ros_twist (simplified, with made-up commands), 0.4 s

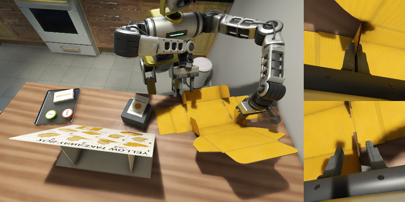R 379 -28 105, 60 -5 -80, -9 -100 0, 44. L 570 186 57, 4 -2 -100, -10 -99 1, 2. Base. Camera 725 -311 660, -51 15 -85, 27 96 1

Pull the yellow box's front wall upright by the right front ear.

right_twist: {linear: {x: 0.004, y: 0.000, z: -0.128}, angular: {x: -0.03, y: -0.27, z: 0.01}}
right_gripper: {position: 0.044}
left_twist: {linear: {x: 0.000, y: 0.000, z: 0.000}, angular: {x: 0.00, y: 0.00, z: 0.00}}
left_gripper: {position: 0.000}
cmd_vel: {linear: {x: 0.000, y: 0.000}, angular: {z: 0.000}}
